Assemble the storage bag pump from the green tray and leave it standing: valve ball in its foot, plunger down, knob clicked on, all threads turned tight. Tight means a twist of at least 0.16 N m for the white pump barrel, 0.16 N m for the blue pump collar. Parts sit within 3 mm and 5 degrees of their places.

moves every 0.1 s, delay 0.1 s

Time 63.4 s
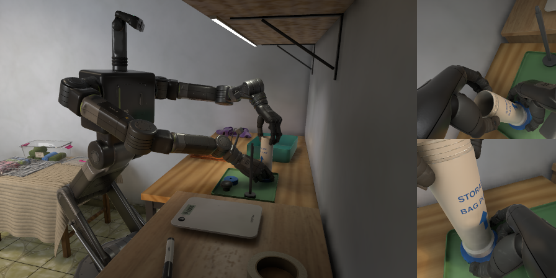C513 R554603520551572548569500427044t516507625i516587626m506545563r490543556l478542551e441555484 L556566522500600501443500582041t515481624i524426625m506425625r490457556l478458551e518531615

L498499500500514500500
L498499500500512500500
L498499499500509500500
L499499499500506500500
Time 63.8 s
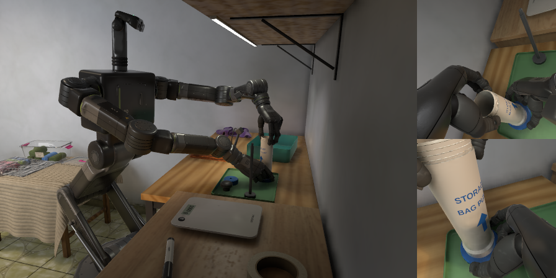C513 R554603520551572548568500427044t516507625i516587626m506545563r490543556l478542551e441555484 L556566522500600501457500590041t517481624i523426625m506425625r490457556l478458551e518532615

L499499500500505500500t497474493i499513497m500513496
R498499500500499500500 L499499500500505499500
Rt499530496 L498499500500505499500
L498499500500505500500t496473493m500514496
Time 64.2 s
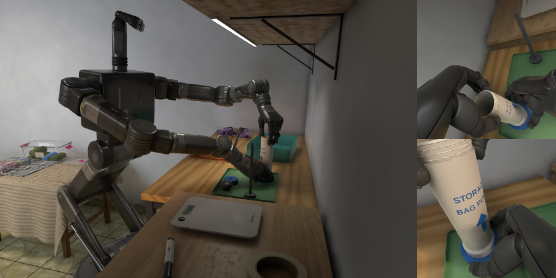C513 R554603520551572548568500427044t517507625i516587626m506545563r490543556l478542551e441555484 L556566522501600501463500593041t517481624i523426625m506425625r490457556l478458551e518532614

R499499500500500500500 L499499500500500500500
hold
hold
hold
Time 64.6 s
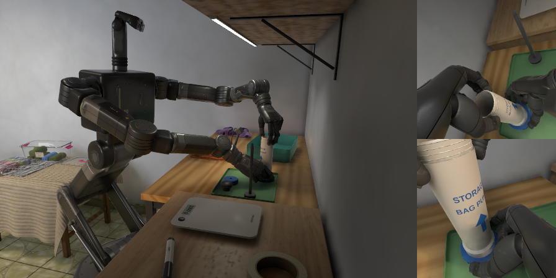C513 R554603520551572547568499427044t517507625i516587626m506545563r490543556l478542551e441555485 L556566522501600501463500593041t516482624i523426625m506425625r490457556l478458551e518532614

hold
Rt499524498i502476498 Lt497478495i499511498m500511497
Rt499509500i500491500 Lt499491499i500504500m500504499
Rt500499500i500501500 Lt500501500i500499500m500499500
Rt500499500i500501500 Lt500501500i500499500
Rt500499500i500502500 Lt499501500i500498500m500498500
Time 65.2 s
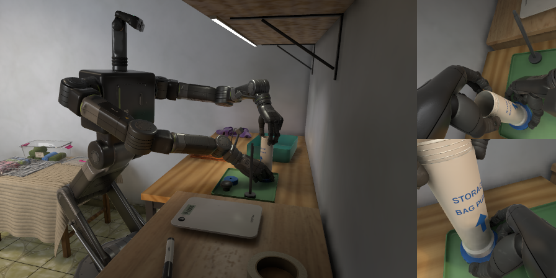C513 R554603520551572547568499427046t517505625i516588626m506545563r490543556l478542551e441555485 L556566522501600501463500593043t516483625i524425625m506425625r490457556l478458551e518532614

Rt500498500i500502500 Lt499502500i500498500m500498500
Rt499496500i500504500 Lt499505500i500495500m500495500r500500501l500500501
Lt499507500i500493500m500494500r500501504l500502504
Ri500502500m500499503r500499502l500499501 Lt499504500i500495500l500501503
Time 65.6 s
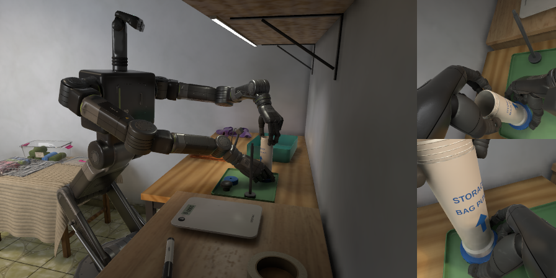C513 R554603520551572547568500427050t517503625i516591626m506545563r490543556l478542551e441555485 L556566522501600501464500593049t516486625i524422625m506422625r490457556l478458551e518532615

Rt499499500m500500506r500496504l501497503 Lr500502507l500501504
R498497499m500500506r500499505l500499504 L498497499r500500504
R495494497i499500500m500500506r500499503l501499503 L498490500m501500500r500500504l501502504
R490490493m500499505r500501505l501499506 L498482499t500497500i500502500m501502500r500501504l501501504
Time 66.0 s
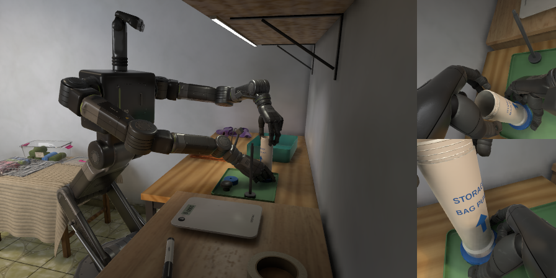C513 R554603520551572547569500427053t516500625i516593626m506544568r490540559l478540553e441555484 L556566522501600501464500593058t515490625i524417625m506417625r490459563l478460555e518532615

R481483487m500499504 L494476495498498503500t500492500i500508500m500508500
R473477483501499499500t500501500i500499500m500500503r500499505 L489476489496497507500t500488500i500512500m500512500
R461474480503498497500t499504500i500496500 L484481482493496512500t500489500i500512500m500512500
R451476481505497496500m500500501 L480486478491495515500t500490500i500505500m500505500
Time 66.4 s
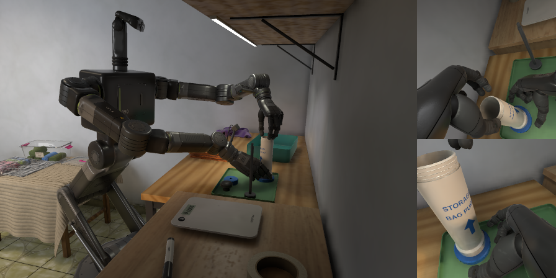C513 R549598516551572548568499427053t515500625i515593626m506543573r490541564l479539559e437554475 L554559520497600498462501592044t515483625i524424625m506424625r490460566l478461559e519530613

R444478481506496495500t500504500i500496500 L477491475489495517500t500497500i500504500m500505500
R442478482506495495500t500504500i500496500 L477492475489494518500t500497500
R442478483506495495500t500499500i500501500 L480493475489494518500t500496499i500504500m500504499r500499499
R443479484506496495500t500506500i500494500m500500499r500500499 L482492474489494518500t500498500i500501500m500501500e499507487
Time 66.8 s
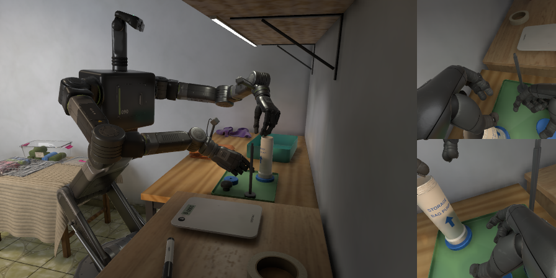C513 R532590509553566553571500429047t515504625i515589626m506544574r490540566l479539559e419554457 L547555512480597486456504590030t515475625i524431625m506431625r490460566l478461559e518532609

R448480485505496495500t500500499i500499500m501500500r500501500 L487493473489494518500
R454482487505496496500t500504500i500496500m500500499 L491493471489494518500
R466487490504497497500t500499500i500502500m500500501r500500501 L498494470489494518500r500500501
R477491494503498498500 L503493469489495518500
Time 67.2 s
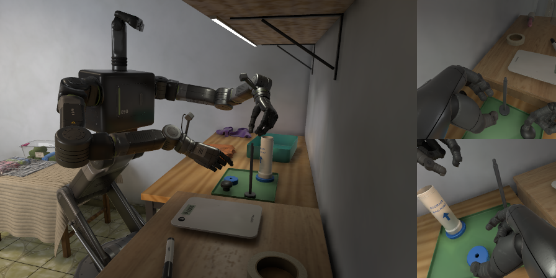C513 R510582503554558560574500433042t515507624i515585626m507544574r490541566l479539559e400553446 L540552499457585469447505585026t515473625i524433625m506433625r490459566l478461559e518535604

R489496497 L507494469489494518500
L510494468489494517500
R499499501 L511494468490494517500
L511494468490494517500
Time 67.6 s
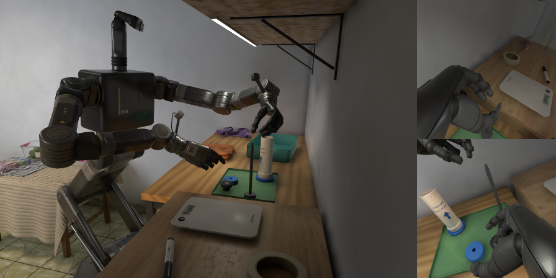C513 R504580501554556563576500434043t515507625i515586626m506544575r490540566l479539559e394553444 L542549487442567454440503580026t515474625i524433625m506433625r490460566l478461559e516539593

L508500473491495514500
L505507481493496510500
L502507491
L500503497499499502500
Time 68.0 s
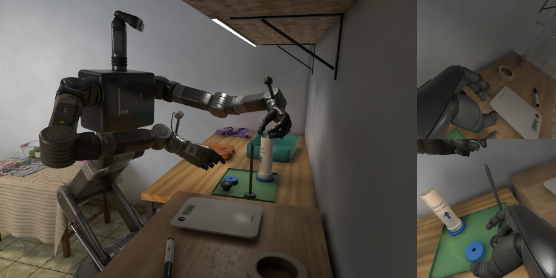C513 R504580501554556563576500435043t515507625i515586626m506544575r490540566l479539559e394552444 L545548476434551444436500577026t515474625i524433625m506433625r490460566l478461559e512540580

hold
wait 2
R499499500
hold
L500498502
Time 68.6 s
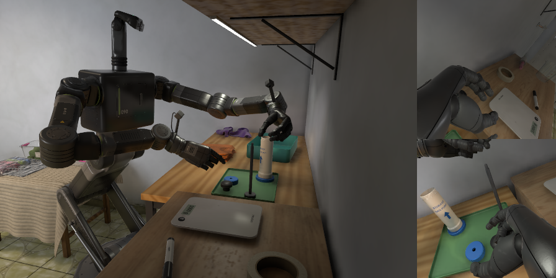C513 R504580501554556563576500435043t515507625i515586626m506544575r490540566l479539559e394552444 L546550474433547443435500576026t515474625i524433625m506433625r490460566l478461559e511540579

hold
L500498502
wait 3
Rt500496500i502505500m499501508
Rt500489500i505512500m499507529
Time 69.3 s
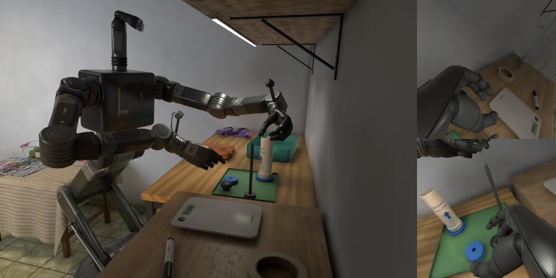C513 R504580501554556563576500435043t515507625i515586626m506544575r490540566l479539559e393552444 L546550475433547443435500576026t515474625i524433625m506433625r490460566l478461559e511540579

Rt500484499i506514500m499534546
Rt500485498i506514498m501554540
Ri504506499m501550521
Ri503504499m501532505
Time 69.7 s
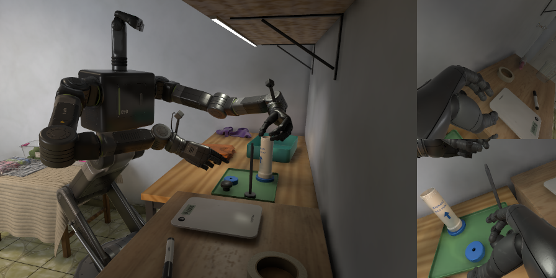C513 R504580501554556563576500435079t515492624i521602625m505572621r490540566l479539559e393552444 L546550475433547443435500576026t515474625i524433625m506433625r490460566l478461559e511540579

Rm500515500
hold
hold
Rm500501500
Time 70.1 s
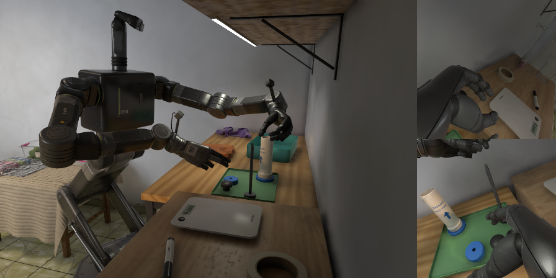C513 R504580501554556563576500435096t515488623i524606624m506606625r490540566l479539559e393552444 L546550475433547443435500576026t515474625i524433625m506433625r490460566l478461559e511540579

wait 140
L497499503
L494500504
L488501508
L483502510499500500500
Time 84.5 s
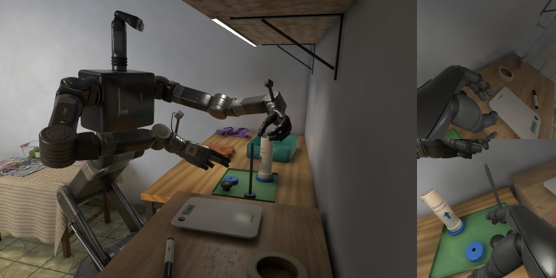C513 R504580501554556563576500435096t515488623i524606624m506606626r490540566l479539559e393552444 L545550475433547443435500576026t515474625i524433625m506433625r490460566l478461559e511541580

L478504513
L478505513e504514528
L484509510
L491515506
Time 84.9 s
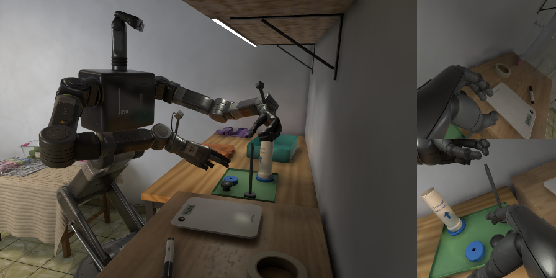C513 R504580501554556563576500435096t515488623i524606624m506606626r490540566l479539559e393552444 L538552480434547442435500576026t515474625i524433625m506433625r490460566l478461559e513547590

L496518502500500501500
L499519501
L500516500
L499515500
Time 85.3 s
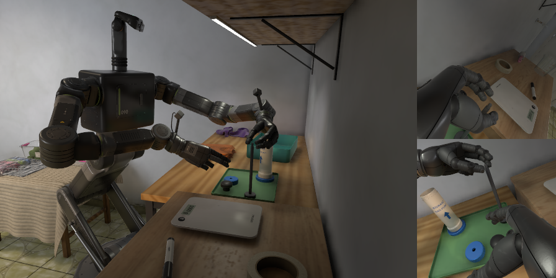C513 R504580501554556563576500435096t515488623i524606624m506606626r490540566l479539559e394553444 L536558481433547442434500575026t515474625i524433625m506433625r490460566l478461559e512551593

L499509500
L498505501
L499502501
hold
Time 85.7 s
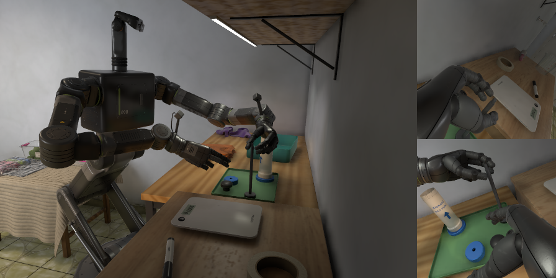C513 R504580501554556563576500435096t515488623i524606624m506606626r490540566l479539559e394553444 L536563480433547442434500576026t515474625i524433625m506433625r490460566l478461559e511553592

hold
Lt500496500i500503500m500503500
Lt500494500i500505500m500505500
Lt500494500i500505500m500505500
Lt500494500i500505500m500506500
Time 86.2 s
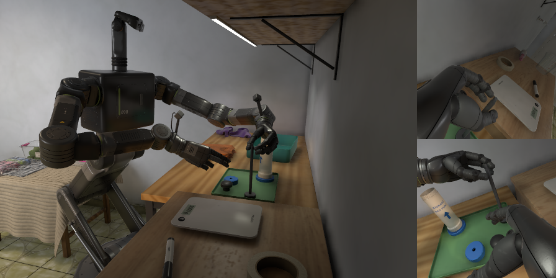C513 R504580501554556563576500435096t515488623i524606624m506606626r490540566l479539559e394553444 L537563480433547442434500576019t515470625i524436625m506436626r490460566l478461559e511553592

Lt500495500i500505500m500506500
Lt500495500i500505500m500506500
Lt500494500i500506500m500506500
Lt500499500i500506500m500501500
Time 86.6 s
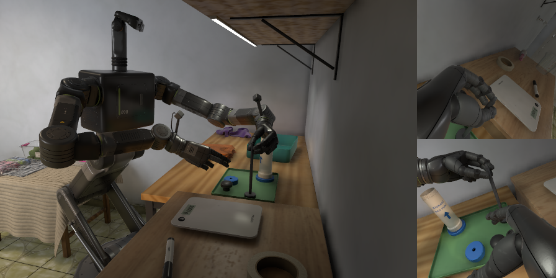C513 R504580501554556563576500435096t515488623i524606624m506606626r490540566l479539559e394553444 L537563480433547442434500576008t515464625i524442626m506442626r490460566l478461559e511553592

Lt500497499i500501500m500502499
Lt500491497i499503499m500504498r500500499
Lt501486495i499504497m499506497r500500497l501500498
Lt501484495i498507497m499507497
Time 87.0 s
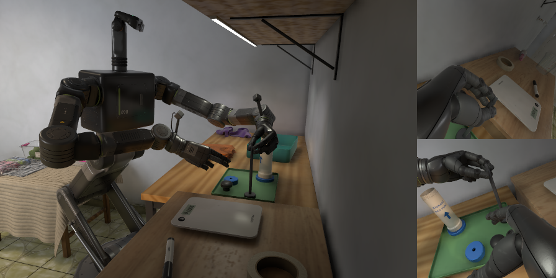C513 R504580501554556563576500435096t515488623i524606624m506606626r490540566l479539559e394553444 L537563480433547442434500576006t515464625i524443626m507444626r490460566l478461559e511553592

Lr500500497l501500497
Lm500507497r500500497
Ll501500498
Lr500500497l500500498
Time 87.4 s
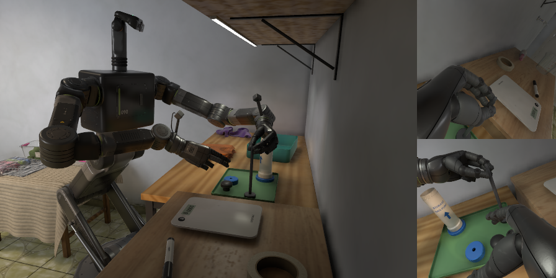C513 R504580501554556563576500435096t515488623i524606624m506606626r490540566l479539559e394553444 L537563480433547442434500576004t515463625i523443626m506444626r490460562l479460556e511553592

hold
Lr500500497l500500498
hold
Lr500499497l500499498
hold
hold
Lr500499499l500499499
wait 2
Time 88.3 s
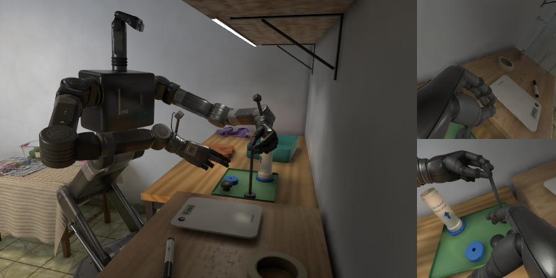C513 R504580501554556563576500435096t515488623i524606624m506606626r490540566l479539559e394553444 L537563480433547442434500576004t515463625i523443626m507444626r490458556l478458551e511553592

Lr500499499l500499499
hold
hold
hold
hold
hold
hold
hold
hold
hold
hold
hold
hold
hold
hold
hold
hold
hold
hold
hold
hold
hold
hold
hold
hold
hold
hold
hold
hold
hold
hold
hold
hold
hold
Lt502486495r499499500
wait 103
Lt502487496
hold
hold
hold
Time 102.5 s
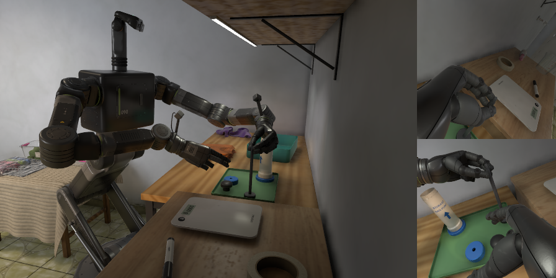C513 R504580501554556563576500435096t515488623i524606624m506606626r490540566l479539559e394553444 L537563480433547442434500576005t515463625i523443626m507444626r490457556l478458551e511553592

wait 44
Lt501487495m499506497
hold
hold
hold
hold
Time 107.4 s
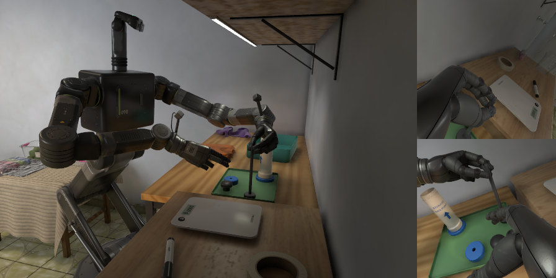C513 R504580501554556563576500435096t515488623i524606624m506606626r490540566l479539559e394553444 L537563480433547442434500576004t515463624i523443625m506444625r490457556l478458551e511553592

hold
hold
hold
hold
hold
hold
hold
hold
hold
hold
hold
hold
hold
hold
hold
hold
hold
hold
hold
Lt501487496m500505498
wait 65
L499493501
L499486501
L499474501
L500465503t501488496i499508497
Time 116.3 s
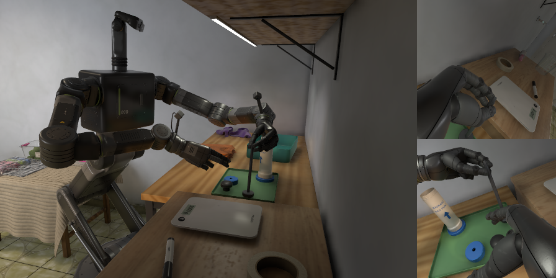C513 R504580501554556563576500435096t515488623i524606624m506606626r490540566l479539559e394553444 L537560481433547442434500576004t515463625i523443625m506444626r490457556l478458551e512552593

L504455509500498499500
L508451517500497500500e510476514
L511447523500496500500e510474518
L512447526499497500500e509474517
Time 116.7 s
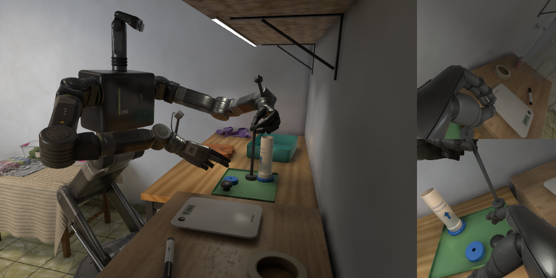C513 R504580501554556563576500435096t515488623i524606624m506606626r490540566l479539559e394553444 L538546483435547441433500574004t515463625i524444625m506444626r490457556l478458551e515546595

L513447526499497500500
L513448527500496500500
L513452527500496500500
L515456530500497500500
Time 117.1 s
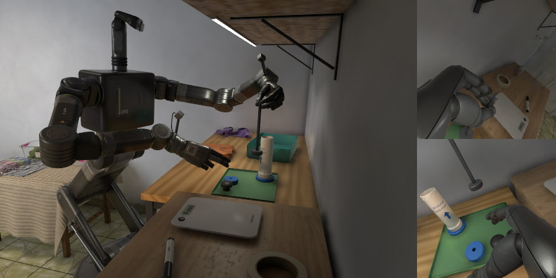C513 R504580501554556563576500435096t515488623i524606624m506606626r490540566l479539559e393552444 L544525494438547437429500570004t515463625i524444625m506444626r490457556l478458551e518536602

L517469534500498500500
L520481538
L522492541
L523497542e500496521
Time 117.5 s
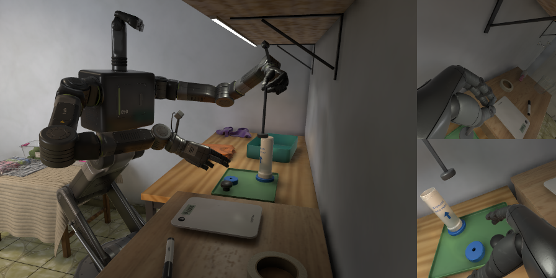C513 R504580501554556563576500435096t515488623i524606624m506606626r490540566l479539559e393552444 L550515505440547435427500568004t515463625i524444625m506444626r490457556l478458551e519530608

L522501541
L519501537
L513502527
L508504517
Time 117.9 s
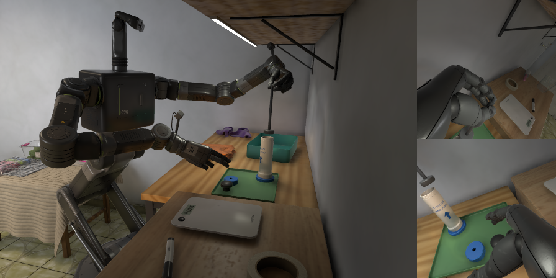C513 R504580501554556563576500435096t515488623i524606624m506606626r490540566l479539559e394553444 L559514521440547435427500568004t515463625i524444625m506444626r490457556l478458551e519529616

L503504507
hold
hold
hold
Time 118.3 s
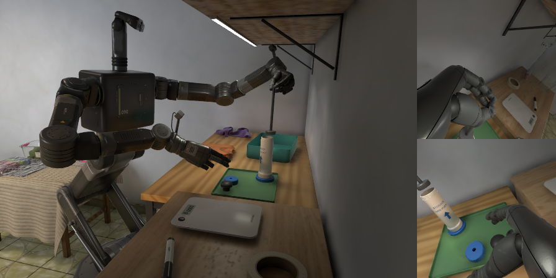C513 R504580501554556563576500435096t515488623i524606624m506606626r490540566l479539559e394553444 L561516525440547435427500568004t515463625i524444625m506444626r490457556l478458551e518530617

L498498500t502487496
L498498500
L497498499
hold
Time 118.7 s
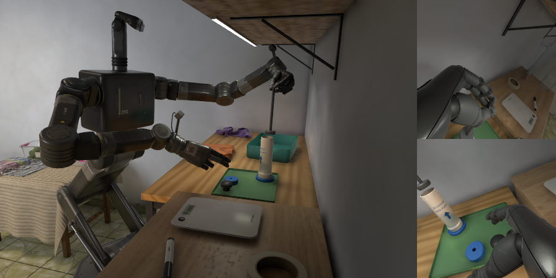C513 R504580501554556563576500435096t515488623i524606624m506606626r490540566l479539559e394553444 L561516525440547436427500568004t515463625i524444625m506444626r490457556l478458551e518530617

hold
hold
hold
hold
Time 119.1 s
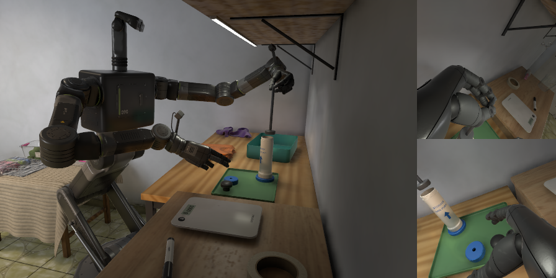C513 R504580501554556563576500435096t515488623i524606624m506606626r490540566l479539559e394553444 L561516525440547435427500568004t515463625i524444625m506444626r490457556l478458551e518530617

hold
hold
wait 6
Lt503487496
hold
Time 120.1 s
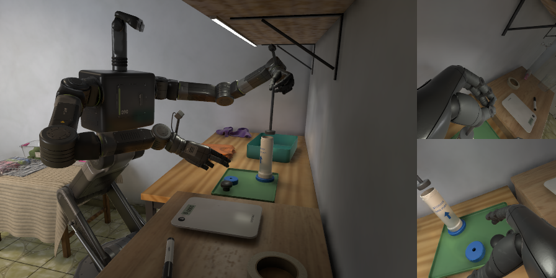C513 R504580501554556563576500435096t515488623i524606624m506606626r490540566l479539559e394553444 L561516525440547435427500568004t515463625i524444625m506444626r490457556l478458551e518530617

hold
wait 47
Li498509497
hold
hold
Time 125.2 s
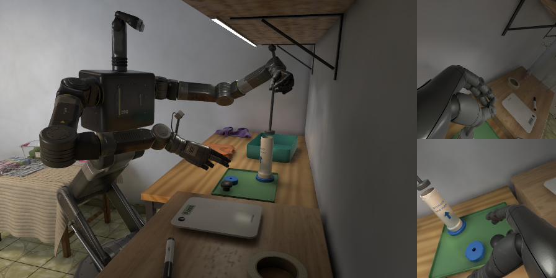C513 R504580501554556563576500435096t515488623i524606624m506606626r490540566l479539559e394553444 L561516525440547435427500568004t515463625i524444625m506444626r490457556l478458551e518530617

hold
hold
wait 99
Lt501487496m500504499
hold
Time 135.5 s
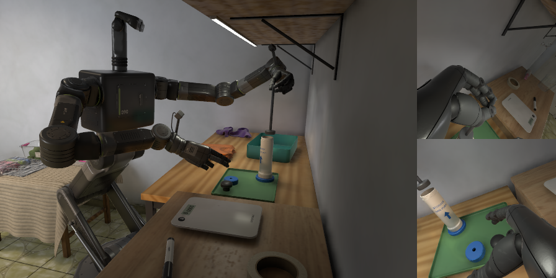C513 R504580501554556563576500435096t515488623i524606624m506606626r490540566l479539559e394553444 L561516525440547435427500568004t515463625i524444625m506444626r490457556l478458551e518530617

hold
hold
hold
hold
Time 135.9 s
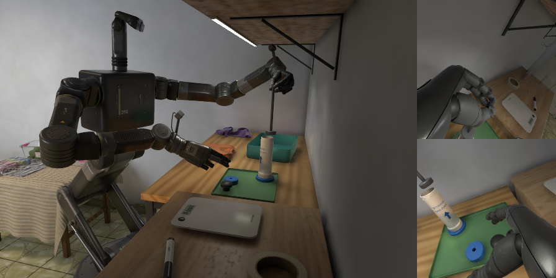C513 R504580501554556563576500435096t515488623i524606624m506606626r490540566l479539559e394553444 L561516525440547435427500568004t514463625i524444625m506443626r490457556l478458551e518530617

hold
hold
hold
hold
Lt503487496m500505498
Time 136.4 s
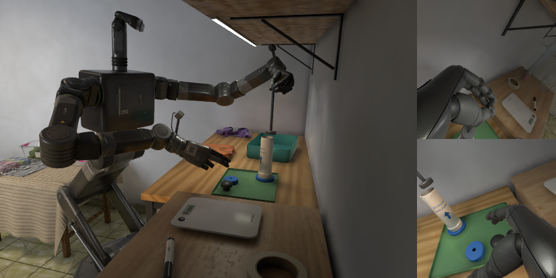C513 R504580501554556563576500435096t515488623i524606624m506606626r490540566l479539559e394553444 L561516525440547435427500568004t514463625i524444625m506443626r490457556l478458551e518530617

hold
hold
hold
hold
hold
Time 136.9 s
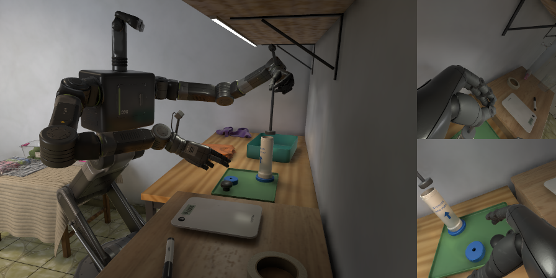C513 R504580501554556563576500435096t515488623i524606624m506606626r490540566l479539559e394553444 L561516525440547435427500568004t515463625i524444625m507444626r490457556l478458551e518530617

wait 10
Lt504487495m499506497
hold
hold
hold
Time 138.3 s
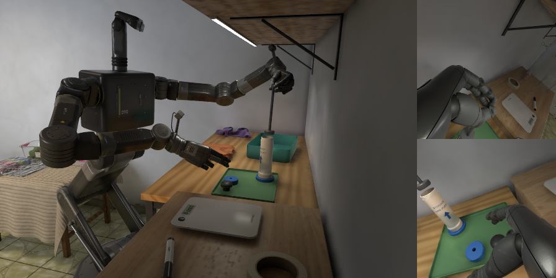C513 R504580501554556563576500435096t515488623i524606624m506606626r490540566l479539559e394553444 L561516525440547435427500568004t516463624i524444625m506444626r490457556l478458551e518530617

hold
hold
hold
hold
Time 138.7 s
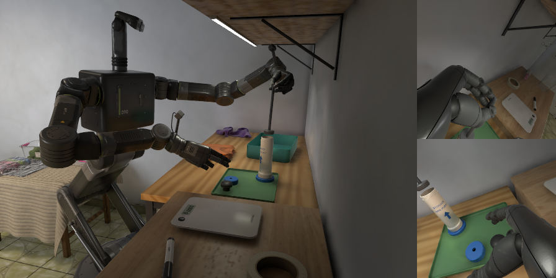C513 R504580501554556563576500435096t515488623i524606624m506606626r490540566l479539559e394553444 L561516525440547435427500568004t516463624i524444625m506444626r490457556l478458551e518530617

hold
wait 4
Lt502487496m500504498
hold
hold
